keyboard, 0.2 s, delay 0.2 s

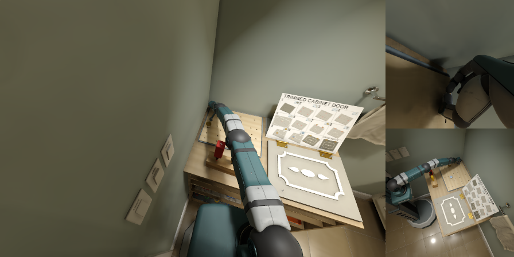R 174 797 829, 34 86 38, -50 -17 85, 0, tips 18 35 106, 19 54 109, 7 43 68. Base. Camera 816, 0 78 62, 100 0 0

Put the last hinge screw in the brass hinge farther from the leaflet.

> r6 thumb 0 1 0 index 0 -1 0
